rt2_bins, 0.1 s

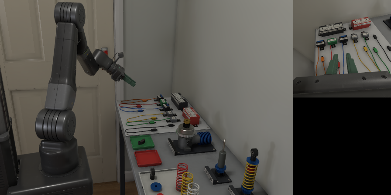R 467 375 979, 76 -21 -61, -27 -96 0, 20. Base. Camera 67 -1015 1503, 30 87 -39, 95 -32 2

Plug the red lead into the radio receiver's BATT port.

0 122 135 113 129 129 132 209 128 128 128
